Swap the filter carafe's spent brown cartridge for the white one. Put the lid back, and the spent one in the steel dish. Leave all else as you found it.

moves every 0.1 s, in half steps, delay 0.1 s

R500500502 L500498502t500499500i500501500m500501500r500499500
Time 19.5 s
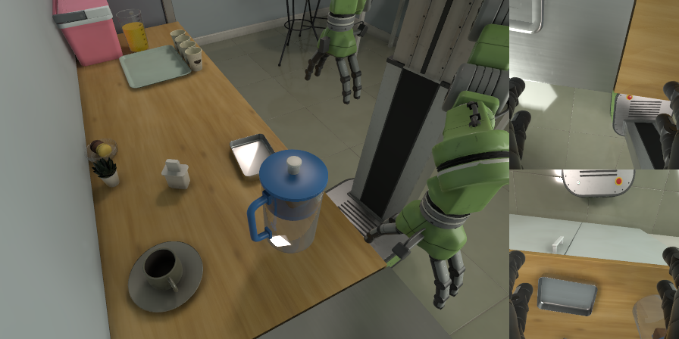C546 R548605433500600500555500416126t518426647i518574647m482574647r482426647e575569500 L565629317500600500445500584126t518574647i518426647m482426647r482574647e606582381

R495498497t500506500i500494500m500494500r500506500 L500490502500506500500t500494500i500506500m500506500r500494500
R485496487t500512500i500489500m500489500r500511500 L501480504500514500500t500488500i500512500m500512500r500488500
R466494468500502500500i500489500m500489500r500511500 L501458504500530500500t500489500i500512500m500512500r500488500
R444492451500504500500t500509499i500489499m500489499r500511499 L502434502500548500500t500491500i500511500m500511500r500489500
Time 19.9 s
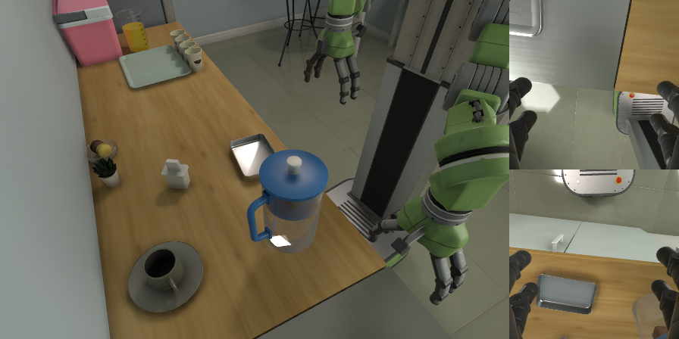C546 R546605431500600500555500416115t518435647i518565647m482565647r482435647e574569498 L565626318500600500451500587115t518565647i518435647m482435647r482565647e606581381

R419488446498506500500t500506500i500489500m500489500r500511500 L500408500500564500500t500494500i500511500m500511500r500489500e493450487
R396482453498508500500t500505500i500489500m500489500r500511500 L500390500500578500500t500495500i500511500m500511500r500489500e493424487
R382476475498512502500t500506500i500488500m500488500r500512500 L498382502500584500500t500495500i500511500m500511500r500489500e494406491
R373470501498514502500t500507500i500489500m500489500r500511500 L497382507500586500500t500493500i500511500m500511500r500489500e494400493
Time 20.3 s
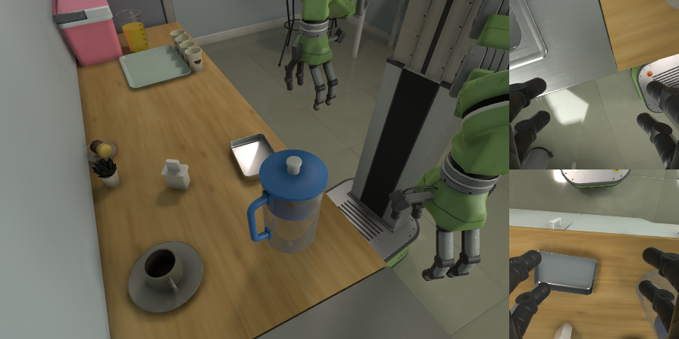C546 R528602420501600501550500414094t518443647i518553647m482553647r482447647e566566484 L565607317499600499497501600093t518557647i518448647m482448647r482552647e605572379

R370468512498516502500t500508500i500489500m500489500r500511500 L489392517502588500500t500492500i500511500m500511500r500489500e492402500
R368468506498516502500t500508500i500488500m500488500r500512500 L479406527502588498500t500491500i500511500m500511500r500489500e489410506
R369470492498516502500t500508500i500488500m500488500r500512500 L463426535502586498500t500491500i500512500m500512500r500488500e484424510
R368470478498514502500t500509500i500488500m500488500r500512500e411456448 L445444537500586500500t500491500i500512500m500512500r500488500e473444506
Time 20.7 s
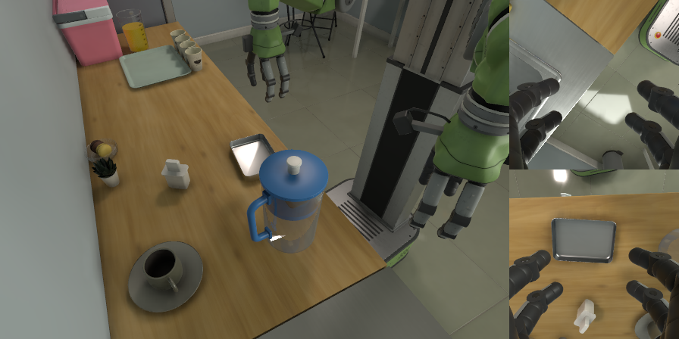C546 R502596420501600501541500409071t518452647i518539647m482539647r482461647e553560475 L562587321500600500555501583071t518547647i518460647m482460647r482540647e604554380

R375474472499512504500t500509500i500488500m500488500r500512500e414452451 L428464544502586500500t500492500i500512500m500512500r500488500e465462510
R390476473497512505500t500511500i500488500m500488500r500512500e421458458 L419480561502586500500t500491500i500512500m500513500r500488500e462482514
R418482481497510505500t500512500i500489500m500489500r500511500 L417490578500586500500t500488500i500506500m500506500r500494500e463490527
R447484491t500512500i500494500m500494500r500506500 L419496589500586500500t500488500i500506500m500506500r500494500
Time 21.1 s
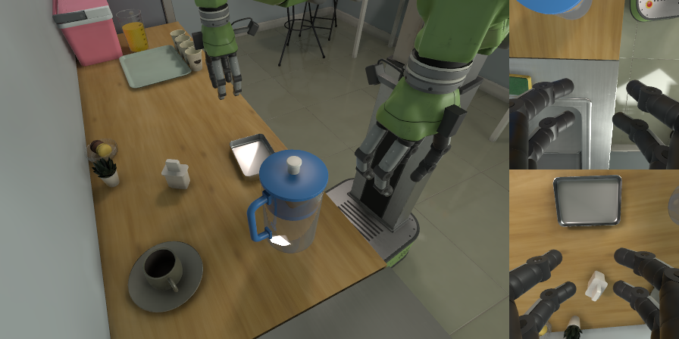C546 R478592414501600501532500405045t518464647i518525647m482525647r482475647e535550464 L546581330500600500593500536046t518536647i518474647m482475647r482526647e598545382

R473490500t500512500i500496500m500496500r500504500 L425496598500586500500t500487500
R492494502498502502500t500501499i500497499m500497499r500503499 L430496601500586502500t500496499i500508498m500508498r500492498
Rt500507498i500486496m500486496r500514496 L433498598502586502500t500489496i500519493m500519493r500481493e468498534
Rt500503500i500499500m500499500r500501500 L433500595502586500500t500497499i500503499m500503499r500497499e462494531
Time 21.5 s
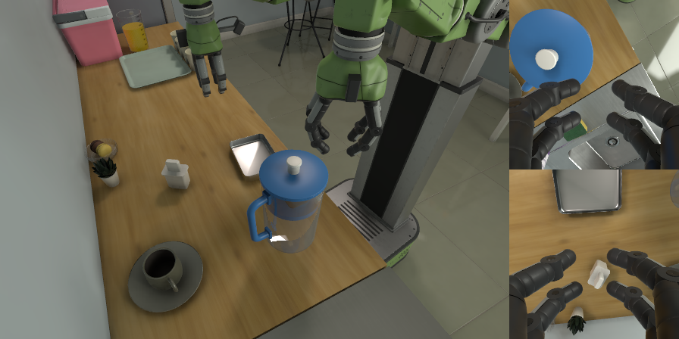C546 R472590413500600500531500405029t518475646i518520646m482520646r482480646e530547461 L530580350500600500597500475028t518524647i518481646m482481646r482519646e591546390

L432500584500580500500t500498501i500495502m500495502r500505502e463488527
Rt500503501 L436500573500570502500e460492523
L449498556502554502500e468488515
L469498537500536502500e475494509
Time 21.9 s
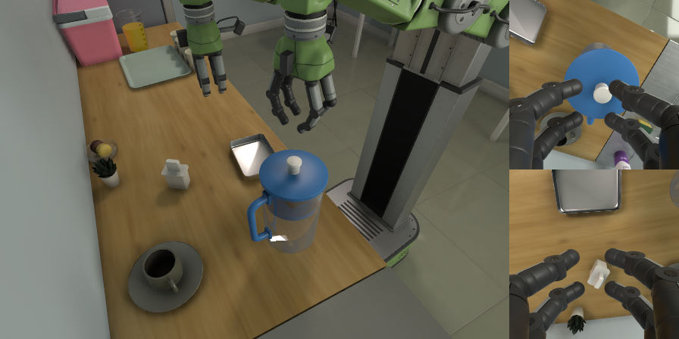C546 R472590413500600500530500405022t518480647i518519647m482519647r482481647e530548461 L515581367501600500567500426026t518521647i518480647m482480647r482520647e582543397

L486496519500520502500i500499500r500501500
L498498509
hold
hold
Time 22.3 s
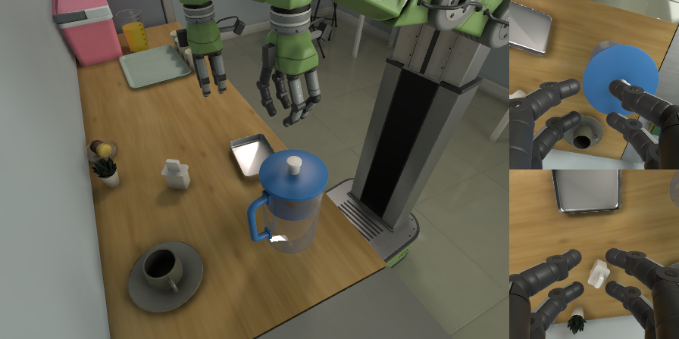C546 R472590413500600500530500405022t518481647i518519647m482519647r482481647e530548461 L513580370500600500560500420027t518521647i518479647m482479647r482521647e581543398

hold
hold
hold
R503498503 L505498503
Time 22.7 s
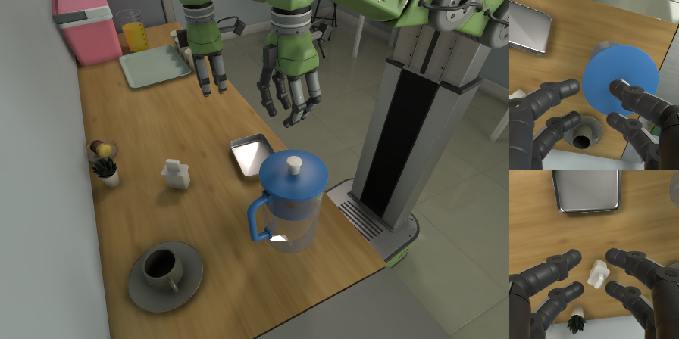C546 R472590413500600500530500405022t518481647i518519647m482519647r482481647e530548461 L513581370500600500560500420027t518521647i518479647m482479647r482521647e581543398

hold
hold
hold
hold
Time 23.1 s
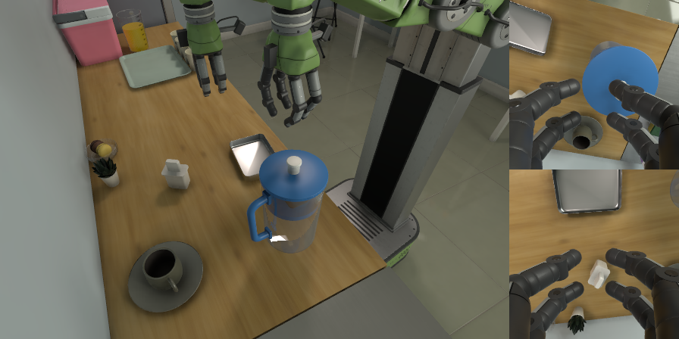C546 R472590413500600500530500405022t518481647i518519647m482519647r482481647e530548462 L513581370500600500560500420027t518521647i518479647m482479647r482521647e581543398

B501499502
B504492512
L502498502 B511479529
B518466547
B523458559
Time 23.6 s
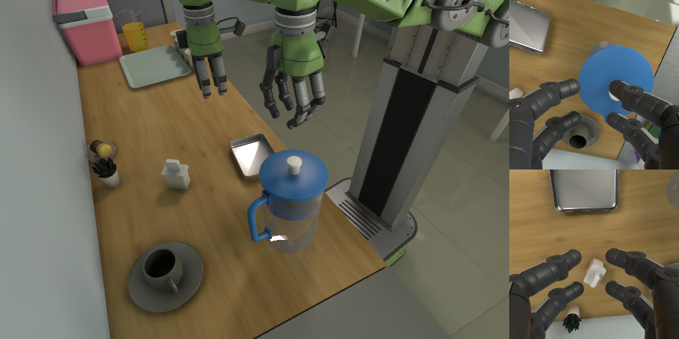C546 R472590409499600500534501406022t518481647i518519647m482519647r482481647e526548460 L515580367500600501563501422027t518521647i518479647m482479647r482521647e580543398

B525456562
B523459558
B518468546
B511481529
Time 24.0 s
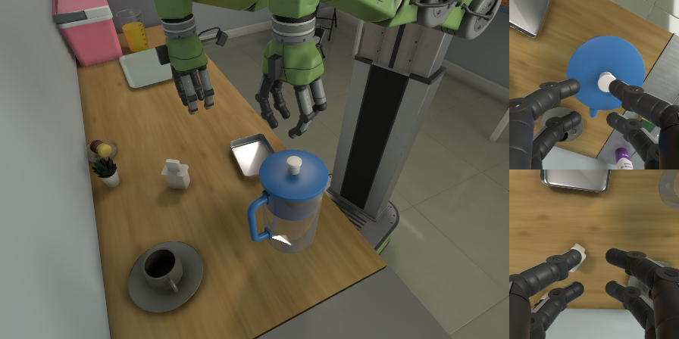C546 R464591395500600500549500413022t518481647i518519647m482519647r482481647e511547453 L513581361500600500575500434027t518521647i518479647m482479647r482521647e575543401

hold
hold
hold
hold
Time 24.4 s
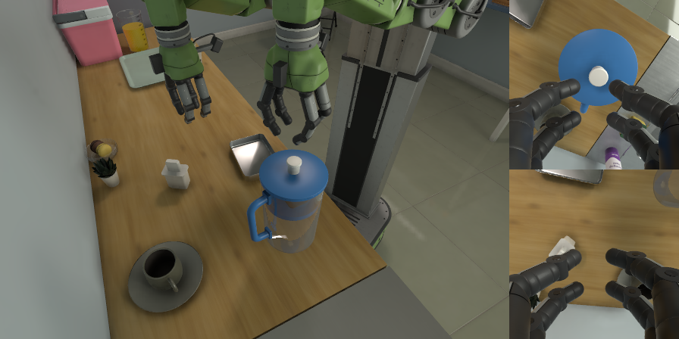C546 R464590389500600500554500416022t518481647i518519647m482519647r482481647e508548451 L515581357500600500579500438027t518521647i518479647m482479647r482521647e575543402

hold
hold
hold
hold
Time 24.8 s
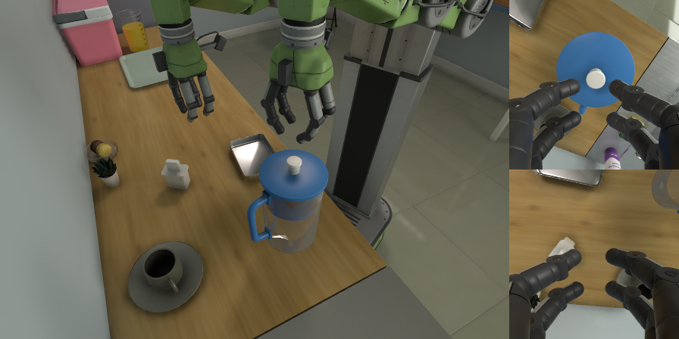C546 R464590390500600500553500415022t518481647i518519647m482519647r482481647e508547450 L515581358500600500578500438027t518521647i518479647m482479647r482521647e574543402

R509496502
hold
hold
L502506502
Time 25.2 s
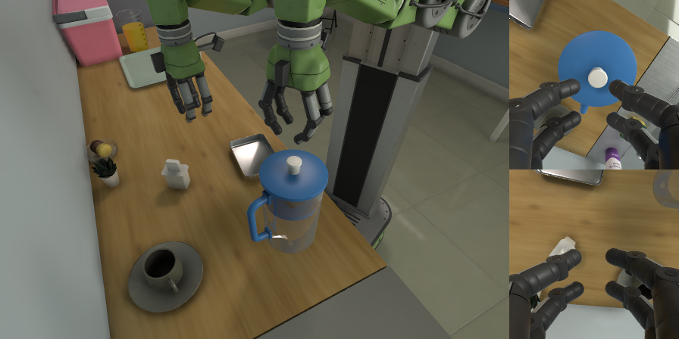C546 R464590390500600500553500416022t518481647i518519647m482519647r482481647e508548451 L515581358500600500578500438027t518521647i518479647m482479647r482521647e574543402

L502518500
L508538498e506522501
L512552497e511526506
L514548497e511524504
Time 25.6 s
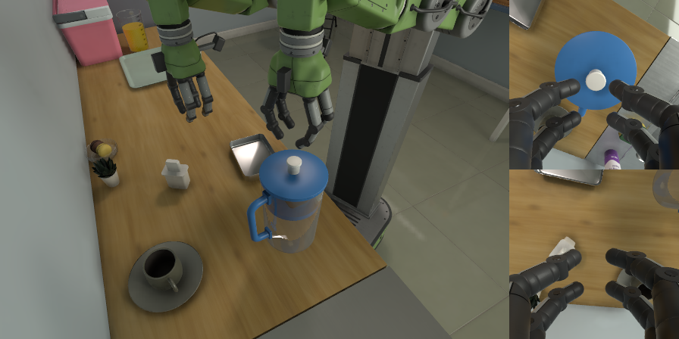C546 R464590389500600500554500416022t518481647i518519647m482519647r482481647e508548451 L516584358500600500579500438027t518521647i518479647m482479647r482521647e575545402

L512534497e507518503
hold
L502504502
L500500502
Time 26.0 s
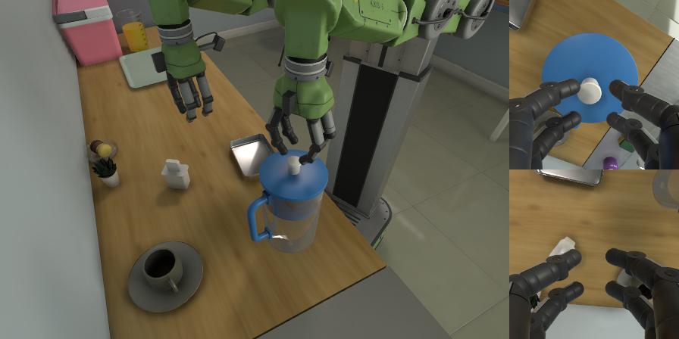C546 R465590389500600500553500416022t518481647i518519647m482519647r482481647e508548451 L518592357500600500578500438027t518521647i518479647m482479647r482521647e577549403

hold
hold
hold
hold
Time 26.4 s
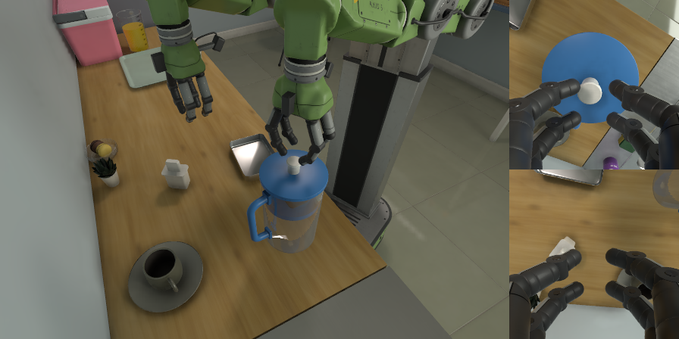C546 R464590389500600500554500416022t518481647i518519647m482519647r482481647e508548451 L517592357500600500578500438027t518521647i518479647m482479647r482521647e577549403

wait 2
L499510504
L497522503
L497538503498500500500
L497546503
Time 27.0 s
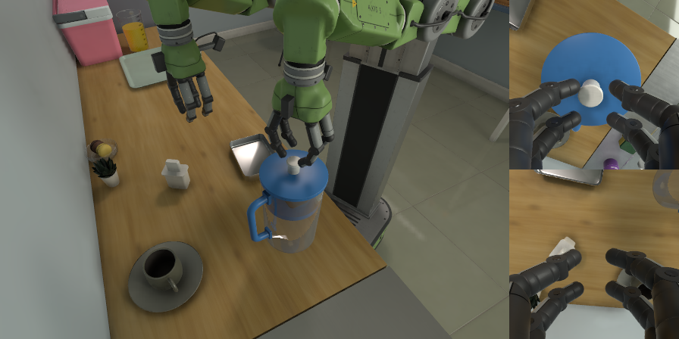C546 R464590389500600500554500416022t518481647i518519647m482519647r482481647e508548451 L517595357500600500578500438027t518521647i518479647m482479647r482521647e577550403

L501544504
L502530502t500497500i500503500m500504500r500497500
L502516502t500494500i500505500m500506500r500495500
L502508502i500505500r500495500
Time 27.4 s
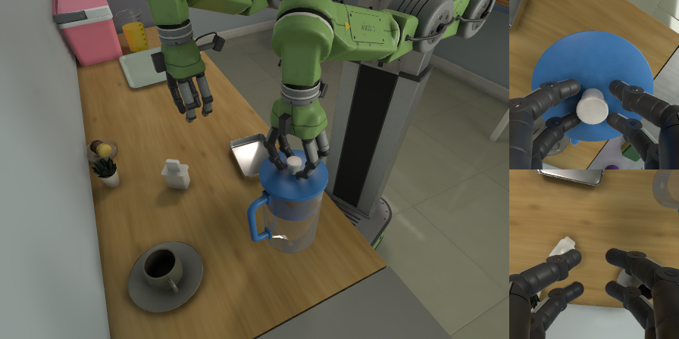C546 R464590389500600500553500416022t518481647i518519647m482519647r482481647e508548451 L516603357500600500578500438026t518521647i518479647m482480647r482521647e577556404

Lt500494500i500506500m500506500r500494500
Lt500494500i500505500m500506500r500494500
Lt500495500i500505500m500506500r500494500
Lt500494500i500505500m500506500r500494500
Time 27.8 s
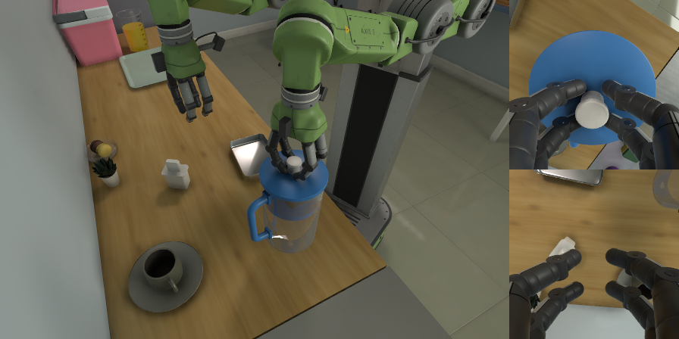C546 R464590390500600500554500416022t518481647i518519647m482519647r482481647e508548451 L516604357500600499578500438012t518513647i518485647m482487647r482514647e577556404

Lt500495500i500505500m500506500r500494500
Lt500495500i500505500m500506500r500494500
Lt500496500i500505500m500505499r500495500
Li500505500
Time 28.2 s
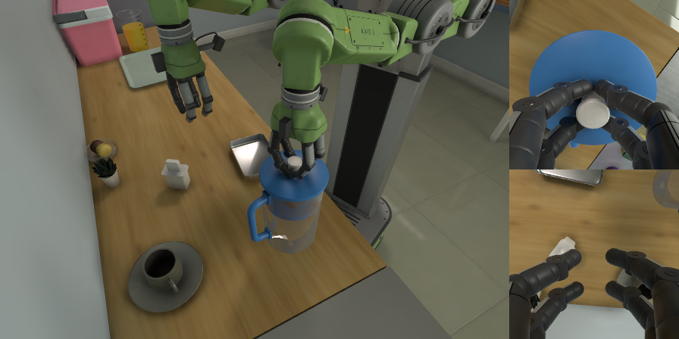C546 R464590389500600500553500416022t518481647i518519647m482519647r482481647e508548451 L516604357500600500578500438000t518507647i518491647m482493647r482508647e577556404

Lt500490495i500513494m500515493r500485493
Lt500484491i500521488m500523487r500477487
Lt500480489i500526484m500528483r500472483
Lt500475485i500533478m500535476r500465476
Lt500478487i500530481m500532479r500469480
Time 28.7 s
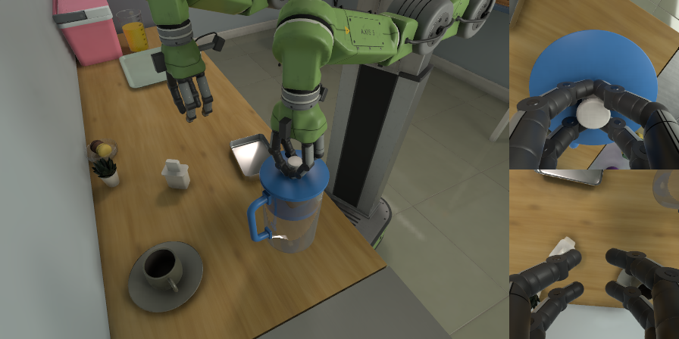C546 R464590389500600500554500416022t518481647i518519647m482519647r482481647e508548451 L517604357500600500578500438000t519503646i518494646m482495647r482505646e577556404

Lt500483491i500524486m500526485r500475485
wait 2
R511498495500498500500 L501486504i500524487r500475486
R524498489500494500500 L502470502502498500500m500525486r500476486
R546500476500490500500 L510448492502492500500t500484491i500523487
R566502463500486500500 L525438476500484500500
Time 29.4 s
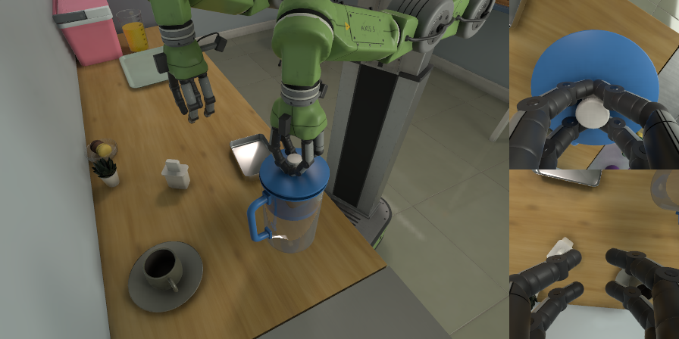C546 R466590388500600500555500417022t518481647i518519647m482519647r482481647e509548450 L516602357500600500579500438000t519504646i518494646m482495647r482505647e577555404

R587504448500480500500 L552452446500478500500t500482490i500526485m500528484r500473484
R599506439500476500500 L577476420500474500500t500479488i500529482m500531480r500470481
R607506436500474500500 L591492402500474500500t500478487i500531480m500533478r500468479
R606506434498474500500 L593498400500474500500i500530481m500532479r500469480
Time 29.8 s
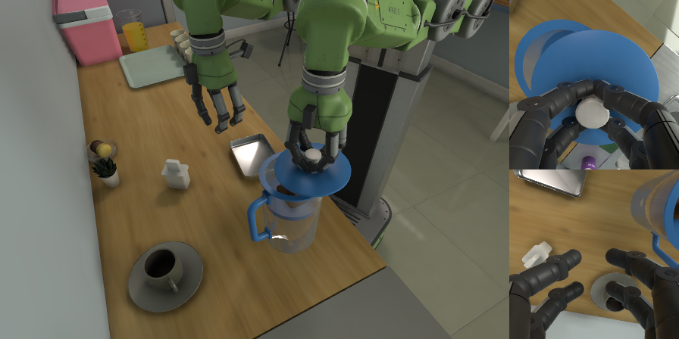C546 R482591378500600501566501424022t518481647i518519647m482519647r482481647e516549445 L526593347500600500587500450000t519504646i518494646m482495647r482505647e580549399

R607506436498476500500e542492460 L593500400500474500500t500479487
R603508439498476498500 L589498403498472500500
R591506447498478498500 L582496415498476498500
R575504457498482498500 L570498427498480498500t500478487i500531480r500468479
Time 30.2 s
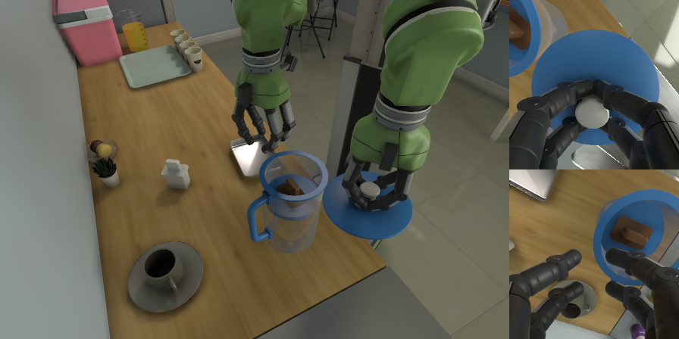C546 R504593364500600501578501437022t518481647i518519647m482519647r482481647e525547437 L544593326499600501595501467000t519503646i518494646m482495647r482505647e586547389

R551500472498488500500 L550496448498486498500m500532478
R532500485498492498500 L530496471498490500500m500532479
R514500497 L512496491t500479487i500530481r500469480
Le496512491
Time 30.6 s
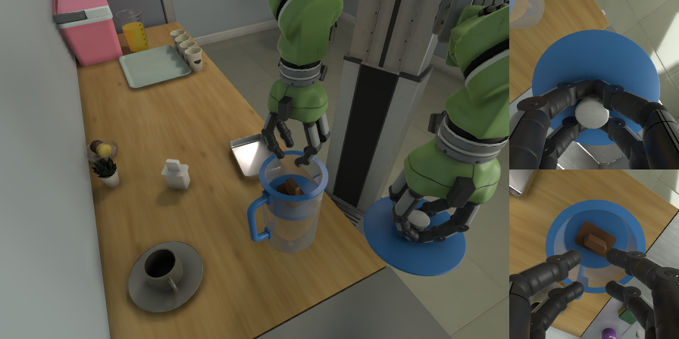C546 R516594357500600500584500445022t518481647i518519647m482519647r482481647e530546432 L556593313499600501598501478000t519503646i518494646m482495647r482505647e590545382

R499498506500500500500 L499496504i500531480r500468479
Lt500478487
hold
hold
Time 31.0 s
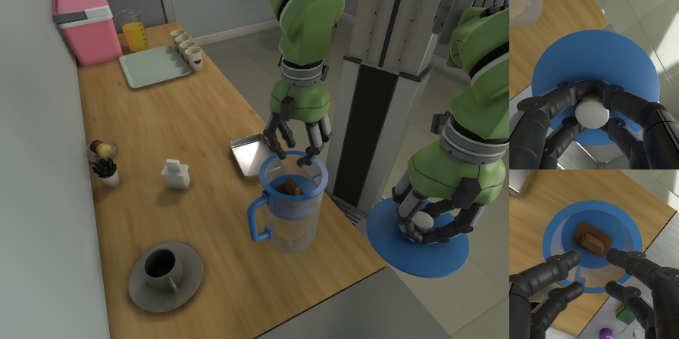C546 R517594357500600500584500446022t518481647i518519647m482519647r482481647e530546432 L556593313500600500598500479000t519503646i518494646m482495647r482505647e590546381

Lt500479487r500469479
L499498504
R497500507 L497498507r500468479
Lt500478487m500533478
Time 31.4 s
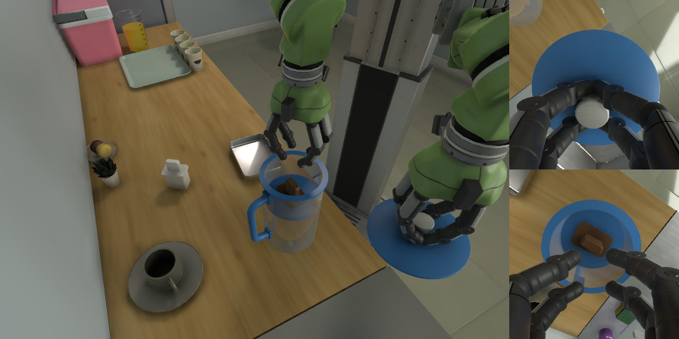C546 R517594357500600500584500446022t518481647i518519647m482519647r482481647e530546432 L556593313499600500598501479000t519503646i518494646m482495647r482505646e590546381

Li500532480
Li500531480
Lt500479487m500532479r500469479
R501500504500494500500
R501506504500486500500 Lr500468479
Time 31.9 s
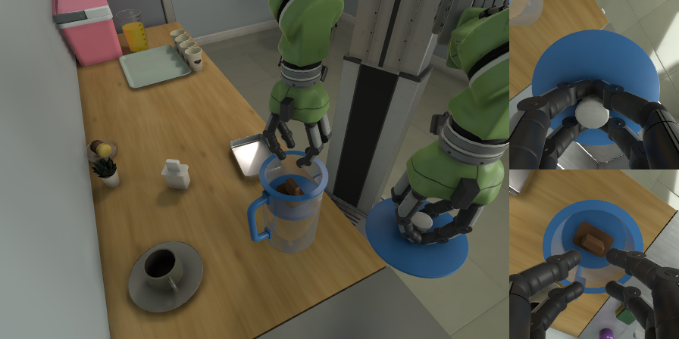C546 R516594357500600500584500446022t518481647i518519647m482519647r482481647e530546432 L556593313499600500598501479000t519503646i518494646m482495647r482505646e590546381

R499514504500472500500 L499496504t499478487m500533478
R499526504500454500500
R499534504500436500500
R499542504498422500500 Lt500479487m500532479r500469479
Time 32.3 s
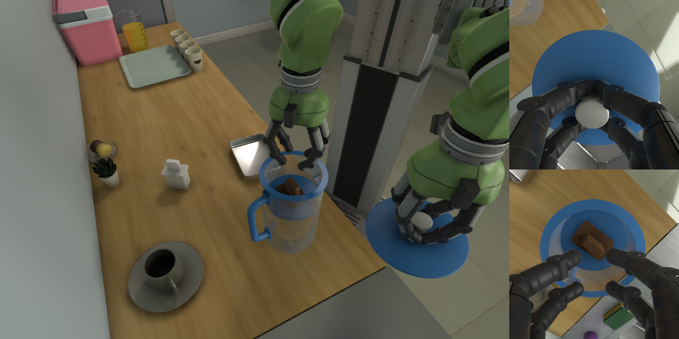C546 R516597357500600500593500463022t518481647i518519647m482519647r482481647e530547432 L556593313499600500598501479000t518503646i518494646m482495647r482505646e590546381

R499544504498416500500
R501544504498414500500 Lt500478487r500468479
R501544504500428500500e498502498 Lm500533478
R501546504500450500500e500498498 Le497506495
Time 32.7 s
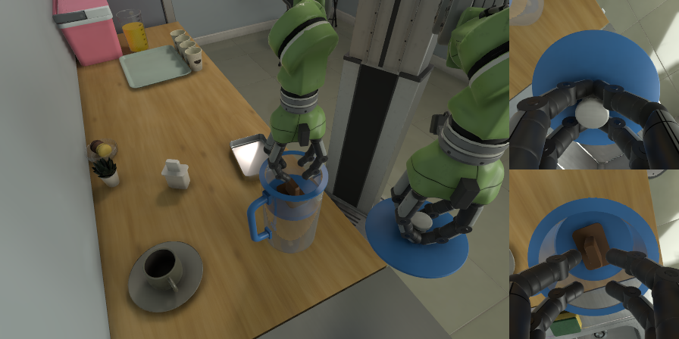C546 R516607357500600500598500520022t518481647i518519647m482519647r482481647e530550433 L556593313500600500598501479000t518503646i518494646m482495647r482505646e590546381

R499540504498472500500e498512498 Lt500479487m500532479r500469479e497504495
R499534506
R499522504t500505500i500495500m500495500r500505500 Lt500478487r500468479
R500510502 Lt500478486i500532479m500533477r500468478
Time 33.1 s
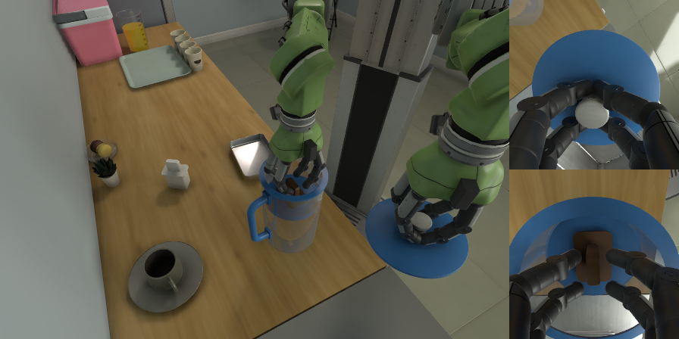C546 R516616357500600500590500544022t518481647i518519647m482519647r482481647e530552433 L556593313499600500598501479000t519503646i518494646m482495647r482505646e590547381

R501504504500500500500t500505500i500495500m500495500r500505500 Lt500478487i500531480m500533479r500468479
Rt500505500i500495500m500495500r500505500
Rt500501500i500495500m500495500r500505500 Lm500533478
Ri500498499m500498499r500502499 L501498504t500479487i500531481m500532479r500469480
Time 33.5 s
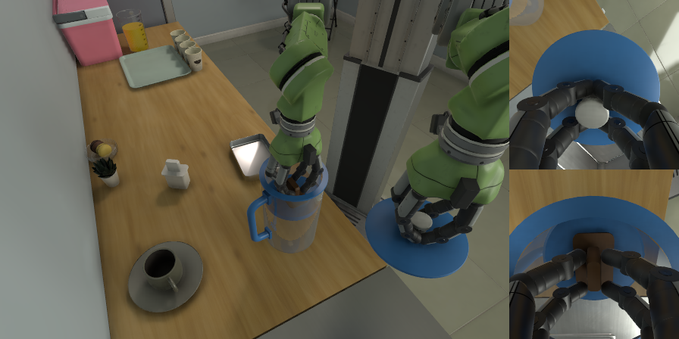C546 R516617357500600500590500544011t518486647i518514647m482514647r482486647e530553433 L556593313499600500598501479000t519503646i518494646m482495647r482505646e590547381

Rt500508497i500488495m500488495r500512495 Li500530481
Rt500516493i500478489m500478489r500522489 Li500531480r500469479
Rt500521489i500472484m500471484r500529484 Lt500478487m500532478r500468479
Lm500533478
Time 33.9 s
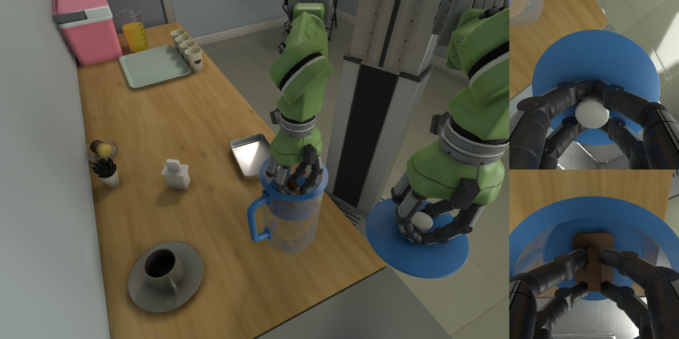C546 R516618357500600500590500544008t518488646i518512646m482512646r482488646e530553433 L556593313499600500598501479000t519503646i518494646m482495647r482505646e590547381

Rt500519490m500473485
Lt500479487m500532479r500469479
Lr500469480
Rt500516492i500476488m500476488r500524488 Lr500468479
R501496504t500513494i500481491m500481491r500519491 Lt500478487m500533478
R501486504
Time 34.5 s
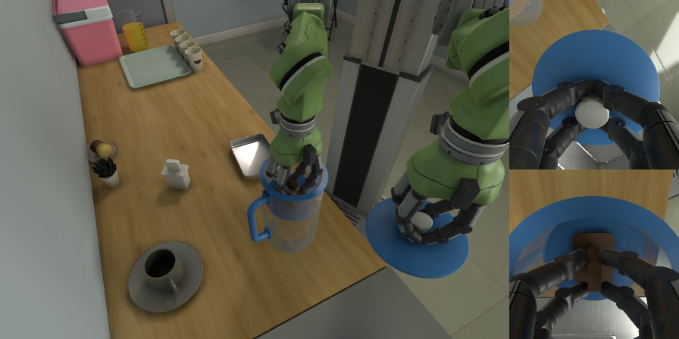C546 R516617357500600500590500544008t519488646i518512646m482512646r482488646e530553433 L556593313499600500598501479000t519503646i518494646m482495647r482505646e590547381

R499470504 Lm500532479
R499446504 Lt500479487r500469480
R499422504
R501396504500502500500t500515493i500478489m500478489r500522489 Lr500468479
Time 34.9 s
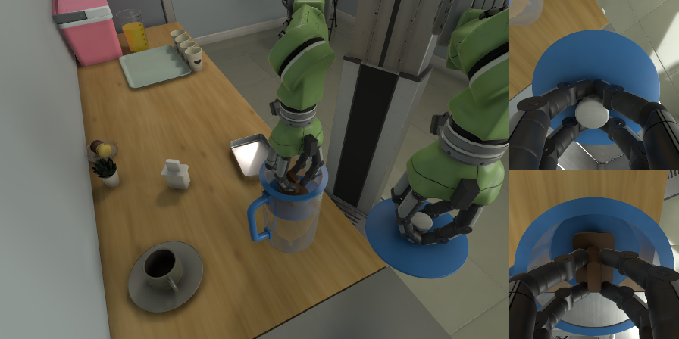C546 R516608357500600500590500544008t519488646i518512646m482512646r482488646e530549434 L556593313499600500598501479000t519503646i518494646m482495647r482505646e590547381

R500380508500506500500t500517492i500475487m500475487r500525487e497444495 Lt500478487m500533478
R493378526500510500500t500519490i500472485m500473485r500527485e495448505
R485392552502512500500e491462524 Lm500532479
R474430588502514498500e489490554 Lt499479487r500469480
